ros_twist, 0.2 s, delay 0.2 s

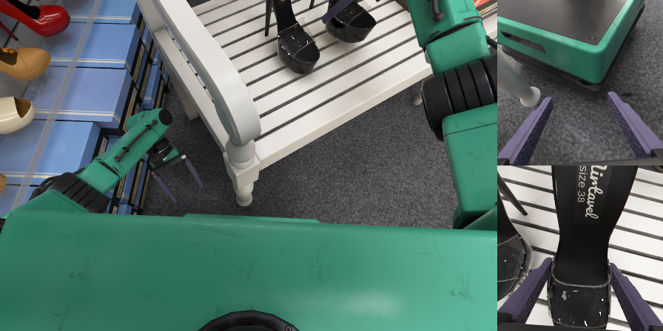R 679 -192 526, 35 34 -87, 68 -73 -1, 78. L 290 200 217, -58 -42 -69, -55 83 -5, 80. Camera 109 3 927, 36 2 -93, 4 -100 0

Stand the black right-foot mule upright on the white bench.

right_twist: {linear: {x: 0.002, y: -0.001, z: -0.057}, angular: {x: -0.02, y: 0.01, z: 0.02}}
right_gripper: {position: 0.067}
left_twist: {linear: {x: 0.000, y: 0.000, z: 0.000}, angular: {x: 0.00, y: 0.00, z: 0.00}}
left_gripper: {position: 0.080}
